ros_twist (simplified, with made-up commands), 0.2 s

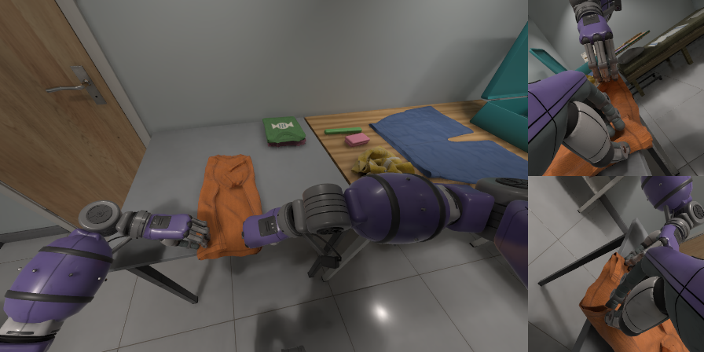R 362 -43 844, 34 0 -94, 1 100 0, 0, tips 15 41 123, 21 54 125, 4 52 125, -13 48 122. L 396 118 806, -9 -45 -89, 9 89 -46, 15, tips 15 -32 124, 21 -62 125, 4 -61 125, -12 -62 122. Base. Head -11 47. Camera 173 -16 1284, 67 -14 -73, -20 -98 0

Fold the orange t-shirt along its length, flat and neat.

right_twist: {linear: {x: 0.008, y: 0.047, z: 0.002}, angular: {x: 0.00, y: 0.23, z: -0.03}}
right_gripper: {position: 0.000}
right_thumb: {thumb_x: 0.000, thumb_y: 0.000, thumb_z: 0.000}
right_index: {index_x: 0.000, index_y: 0.000, index_z: 0.000}
right_middle: {middle_x: 0.000, middle_y: 0.000, middle_z: 0.000}
right_ring: {ring_x: 0.000, ring_y: 0.000, ring_z: 0.000}
left_twist: {linear: {x: -0.001, y: 0.006, z: 0.001}, angular: {x: -0.09, y: 0.02, z: 0.00}}
left_gripper: {position: 0.011}
left_thumb: {thumb_x: 0.001, thumb_y: -0.018, thumb_z: -0.006}
left_index: {index_x: 0.000, index_y: 0.007, index_z: 0.000}
left_middle: {middle_x: 0.000, middle_y: -0.002, middle_z: -0.001}
left_ring: {ring_x: 0.000, ring_y: 0.012, ring_z: 0.000}
cmd_vel: {linear: {x: 0.000, y: 0.000}, angular: {z: 0.00}}
head: {pan: 0.00, tilt: 0.00}
